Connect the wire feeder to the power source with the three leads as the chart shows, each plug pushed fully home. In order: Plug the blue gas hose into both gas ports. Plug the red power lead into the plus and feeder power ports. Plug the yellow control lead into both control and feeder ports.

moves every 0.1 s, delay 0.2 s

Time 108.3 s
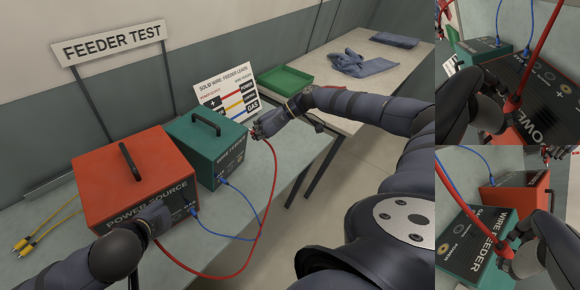C546 R538630391457575549433510426010t515529624i516563625m506545563r490543556l478542551e606563322 L455631308440567544422466447010t518470624i518436625m507455563r490457556l478459551e397607239 E469546

hold
hold
hold
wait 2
Rt503528489
hold
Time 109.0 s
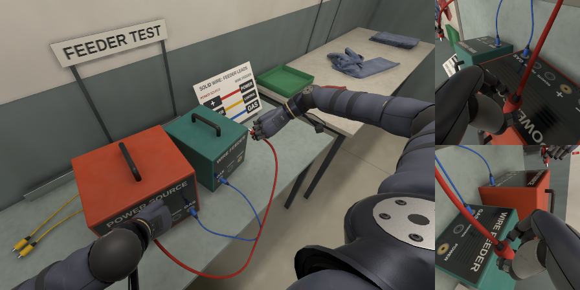C546 R538630391457576549433510426010t514529624i516563625m506545563r490543556l478542551e606563322 L455631308440567544422466447010t518470624i518436625m507455563r490457556l478459551e397607239 E469546

hold
hold
hold
R500500500
R500502500e500500501 L500502500e500502500
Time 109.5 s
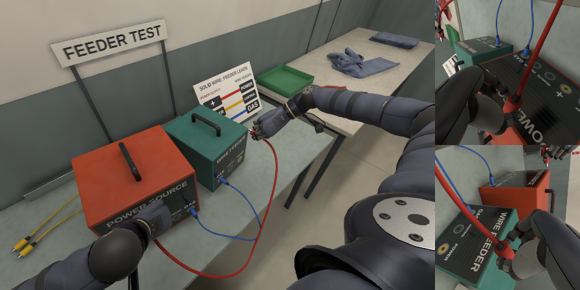C546 R538630391457576549433510426010t514529624i516563625m506545563r490543556l478542551e606563322 L455631308440567544422466447010t518470624i518436625m507455563r490457556l478459551e397607239 E469546

R500508500e500505501 L500508500e500508500
R500513500e500513500 L500514499t501473490e499514501
R500519500e500519500 L500519499e499519500
R500523500e500521500 L500523500e500522499
R500526500e499523501 L500527500e500523497
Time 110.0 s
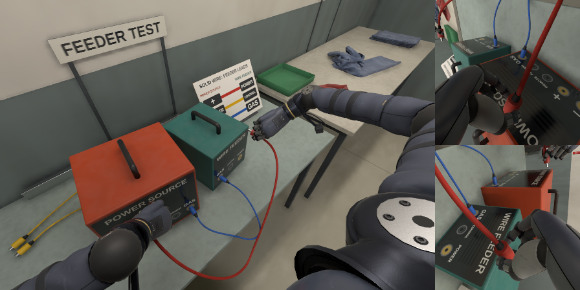C546 R538631392457576549433510426010t514529624i516563625m506545563r490543556l478542551e605563323 L455632308440567544422466447010t518470624i518436625m507455563r490457556l478459551e397606239 E469546

R500523500e499522500 L499524500e500521498
R500519499e500519500 L499519500e499519500
R500519499e501519500 L500518500e500519501
R500518500e501519500 L500518499e500520501
R500521500e500521500 L500521499e500521500
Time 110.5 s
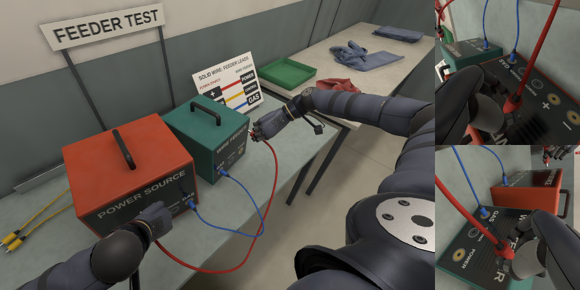C546 R538632391457575549433510426010t514529624i516563625m506545563r490543556l478542551e605563323 L455633309440567544422466447010t518470624i518436625m507455563r490457556l478459551e397607238 E469546

R500520500e500521500 L500520500e500521500
R500520499e500520500 L500520500e500520500
R500518500t504528489e501519499 L500518500e499519501
R500520499e500521500 L500521499e499520500
R500520499e500521500 L500520499e500521500
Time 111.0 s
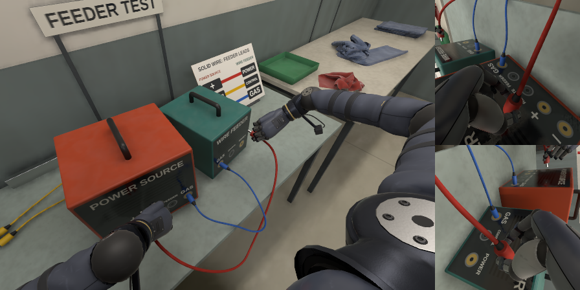C546 R538632391457576549433509426010t514529624i516563625m506545563r490543556l478542551e605562323 L455633308440567544422466447010t518470624i518436625m507455563r490457556l478459551e397606238 E469546

R500520500e500520500 L499520500t500473490i503529487e500521500
R500520500e500521500 L500520500e500521500
R499520500e500521500 L500520500e500520500
R499519499e500520500 L500519499e500519500
R500516500e501518499 L500516499e499518501
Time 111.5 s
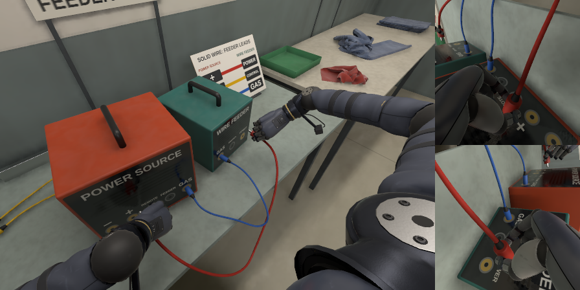C546 R538632391457576549433509426010t516529624i516563625m506545563r490543556l478542551e605563323 L455633308440567544422466447010t518470624i515436625m507455563r490457556l478459551e397607238 E469546

R501511500e502515499 L500511500e499516503
R500505500e501508499 L500505500e499509503
Lt498473490i505528488e499502501
hold
R500500499 L500501499500500500500
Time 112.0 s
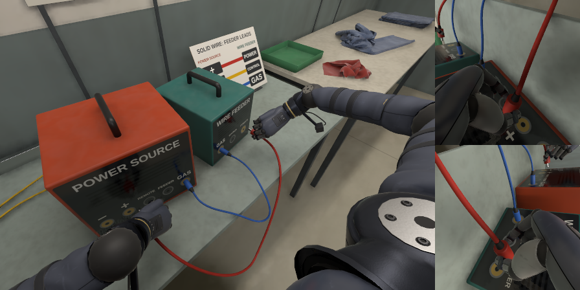C546 R538630392457576549433510426010t516529624i516563625m506545563r490543556l478542551e605562322 L455631308440567544422466447010t518470624i515436625m507455563r490457556l478459551e397606239 E469546

hold
hold
hold
hold
Lt502473490
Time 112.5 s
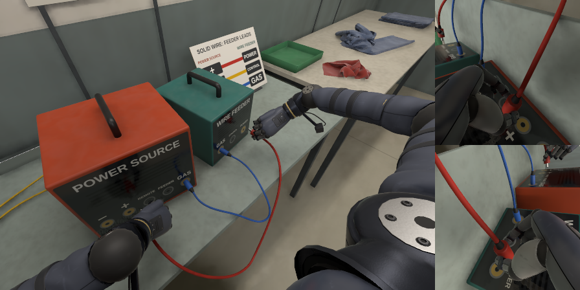C546 R538630391457576549433510426010t516529624i516563625m506545563r490543556l478542551e605562322 L455631308440567544422466447010t515470624i517436625m507455563r490457556l478459551e397606239 E469546

hold
hold
hold
hold
Lt503473490
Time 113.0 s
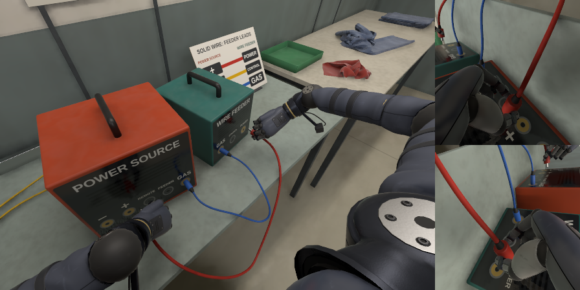C546 R538630391457576549433510426010t516529624i516563625m506545563r490543556l478542551e605562322 L455631308440567544422466447010t515470624i517436625m507455563r490457556l478459551e397606239 E469546

hold
hold
Rt501528489
R499500501t501530488i505469485 L498500500t503471489i504530486
R499503504499499499500 L495502501499499499500
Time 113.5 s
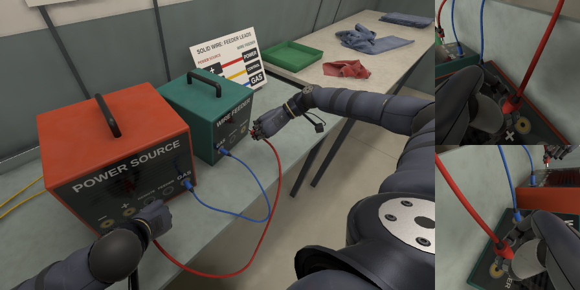C546 R538630391457576549433510426010t516529624i516563625m506545563r490543556l478542551e605562322 L455631308440567544422466447010t516470624i517436625m507455563r490457556l478459551e397606239 E469546

R498506507499499497500 L491505502497498498500
R496508510498499497500 L488507502496497497500
R496509512497498497500 L486508503496496497500
R497510512497498496500 L485509503495496497500
R497509511498499497500 L487507502496497497500
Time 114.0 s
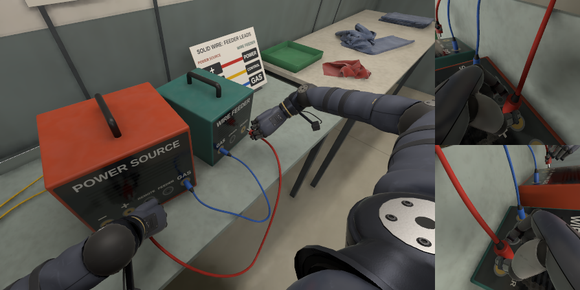C546 R536634396459579546435510425010t516529624i516563625m506545563r490543556l478542551e600565327 L450634309441571538423466445010t518470624i515436625m507455563r490457556l478459551e395606237 E469546

R497507508499499498500 L489505501497498498500
R498504505499499498500 L494504501498499499500t500471488
hold
L499500500
L500499499500500500500
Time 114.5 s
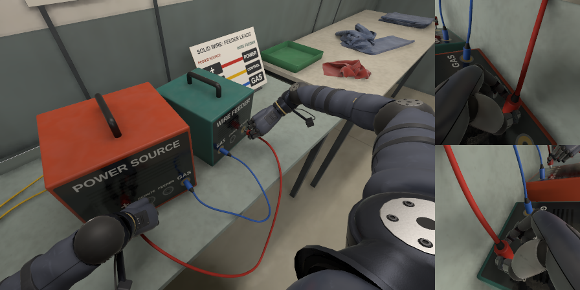C546 R535637399461581543437510423010t516529624i516563625m506545563r490543556l478542551e594567331 L446637310442575532424466444010t518470624i515436625m507455563r490457556l478459551e394605235 E469546

hold
hold
L500500501500503500500
L500500501500506500500
L500499500500505500500
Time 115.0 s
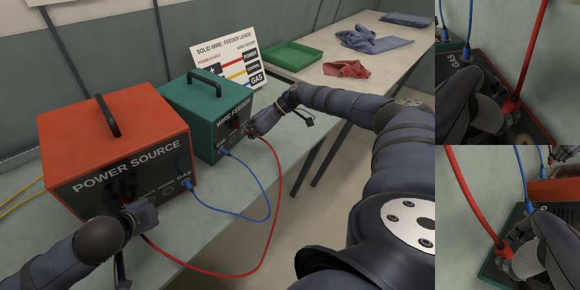C546 R535637399461581543437510423010t516529624i516563625m506545563r490543556l478542551e594567331 L446637310442575533424466445010t517470624i515436625m507455563r490457556l478459551e393605235 E469546

Lt499471488i506531486
hold
L500500500
hold
hold
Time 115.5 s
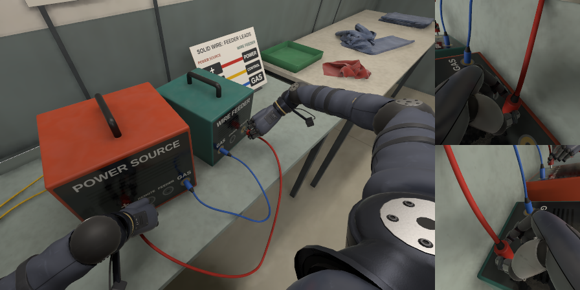C546 R535637399461581543437510423010t516529624i516563625m506545563r490543556l478542551e594567331 L446637310444575536421466449009t516470624i515436625m507455563r490457556l478459551e392604234 E469546

L500501500
L499501500
hold
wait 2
R500500501501500502500 L499499500499502500500
R499500502502501503500 L498499500499504499500
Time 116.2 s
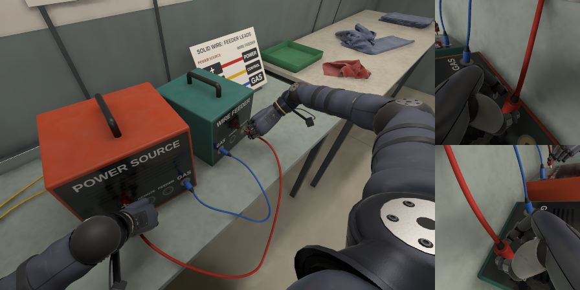C546 R535637399461581543437510423010t516529624i516563625m506545563r490543556l478542551e594567331 L446637310444575536421466449009t516470624i515436625m507455563r490457556l478459551e392604234 E469546

R498500502 L498499501
R497500501 L498500501500501500500
R497500501 L498500502
R498500502 L498500503
R498499502 L498499503t499471488
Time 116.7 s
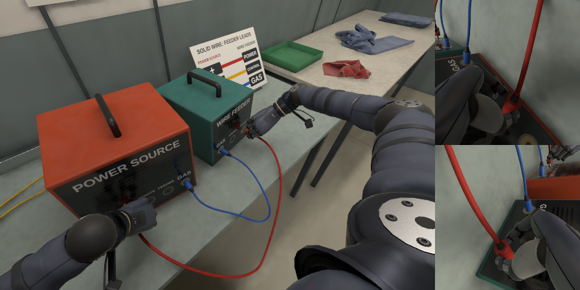C546 R534637400459580545435510424010t516529624i516563625m506545563r490543556l478542551e594568331 L445637311445575537420465452009t516470624i515436625m507455563r490457556l478459551e391603233 E469546

R497499502
L499500502
R499500501501500500500
L499500501
hold
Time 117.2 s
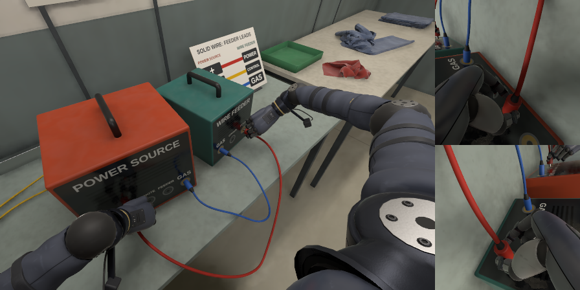C546 R533637401459579545436510424010t515529624i516563625m506545563r490543556l478542551e593568332 L444637312445575537420465452010t516470624i515436625m507455563r490457556l478459551e391603234 E469546

hold
R498500502500500501500 L498500503
R496500504 L497500505499501500500
R495500506496501504500 L495500507497501504500
R494500509492501507500 L494500508494500509500
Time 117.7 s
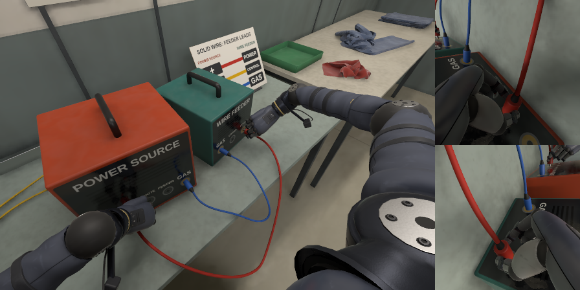C546 R533637402459579545435510424010t516529624i516563625m506545563r490543556l478542551e592569332 L444637313446575537419465452009t517470624i515436625m507455563r490457556l478459551e391603235 E469546

R494501511490500509500 L494501510492500511500t497471488
R494501510492500508500 L494501508493500510500
R494500508500500501500 L492500507500500502500
R492500507508500494500 L490499506506500492500
R491500507513501490500 L488499505509499487500
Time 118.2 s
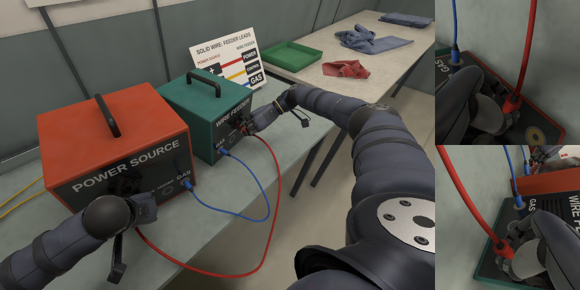C546 R531637404451579536435495424009t516530624i517564626m506545563r490543556l478542551e584573337 L442637314437571531424451456009t517470624i515436625m507455563r490457556l478459551e393601243 E469546

R491500507515501489500 L488500506511499485500
R491501507515501489500 L488500506511499486500
R492501508512501491500 L488500506509499489500
R493500509503500499500 L490501508502500498500
R494500510494500506500t502529488i505467485 L492501509496500508500t497473489
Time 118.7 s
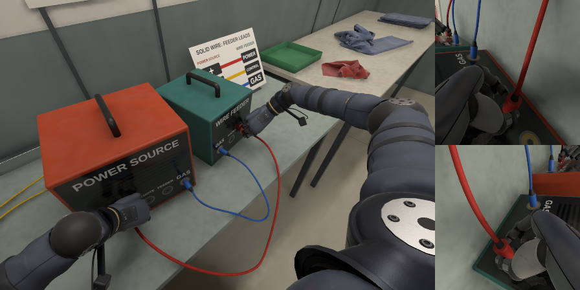C545 R530637404466577554437524426009t517530624i517564626m506545563r490543556l478542551e592567334 L441637315455578543416479450009t516469623i516435625m507455563r490457556l478459551e387603228 E469546

R494501510494501506500 L492501509496499508500t502472488i505532486
R495501509498501503500 L492501508498499504500
L491501507
R496500508
L492501507500499502500
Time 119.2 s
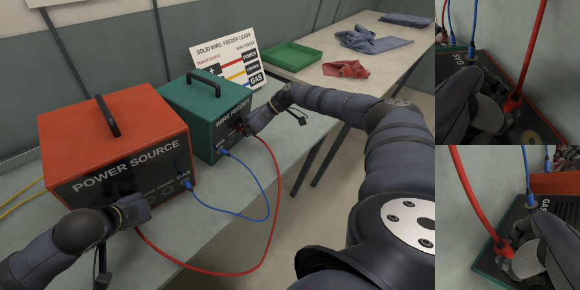C545 R530637405461578549436515425009t517530624i515564625m506545563r490543556l478542551e590569335 L441637315450577540417471452009t519469623i517435625m507455563r490457556l478459551e388602232 E469546

L493502508497499507500
L494502508493499512500
L495502508490499514500
L495502507491499513500
L494501505499499503500
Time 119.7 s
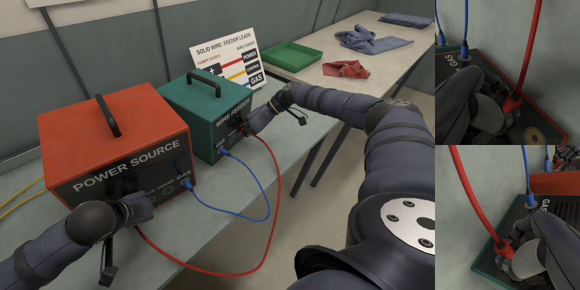C545 R530637404461578548436515424009t517530624i515564625m506545563r490543556l478542551e590569334 L441637316440573533422456455009t519469623i517435625m507455563r490457556l478459551e392601241 E469546

L492500503506499493500
L491500503509499488500
L491501503509499488500
L492501504506499492500
hold
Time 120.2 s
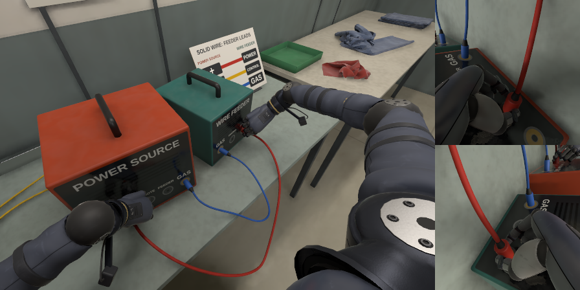C545 R530637404461578548436515424009t517530624i515564626m506545563r490543556l478542551e590569334 L441637316447576538418467452008t518468623i517434626m507455563r490457556l478459551e390602234 E469546

L494501505
hold
E502501
E519502
E547505
E576509
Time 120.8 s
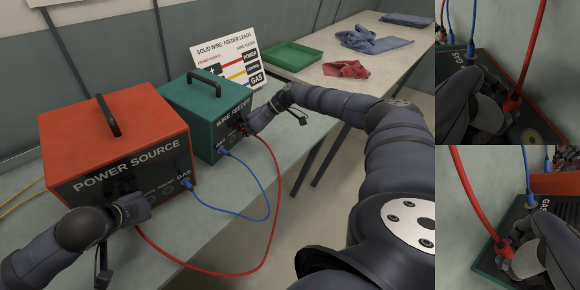C546 R531637404461578549436515425009t517530624i515564626m506545563r490543556l478542551e590569334 L441637316450577539417470452008t518468623i517434626m507455563r490457556l478459551e389602233 E469546

E590510
E582509
E555506
hold
hold
